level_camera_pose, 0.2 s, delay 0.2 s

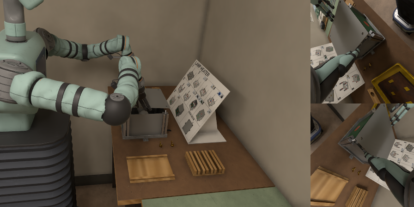R -4 528 932, 31 79 -52, 24 47 85, 25, tips 46 87 63, 22 120 82, 3 129 86. L -75 529 1292, 8 80 60, -55 -46 70, 25, tips 46 -87 62, 23 -121 80, 4 -129 84. Base. Camera 708, 4 46 89, 100 -8 0
R499632483531579448524547585025t500500500i500500500m500500500 L481632573508580560445454570025t500500500i500500500m500500500 B500500500

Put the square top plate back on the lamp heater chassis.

R498632484531581450523545586030i500507490m504505492 L481632572510581558446455571030i501496495m502493492
